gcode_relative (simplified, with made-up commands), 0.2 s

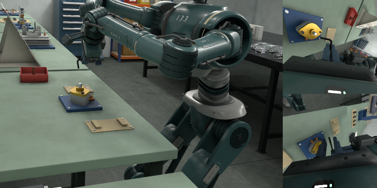R 386 -16 158, 0 71 -71, 0 71 71, 23. L 437 -10 160, 0 -70 -71, 0 -71 70, 5. Base. Camera 735 1183 417, -38 -88 -29, -92 38 7

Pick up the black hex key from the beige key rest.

T1 G91 G1 X-0.4 Y1.7 Z-1.2
T2 G91 G1 X0.0 Y0.0 Z0.0 A0.0 B0.0 C0.0 S0.3
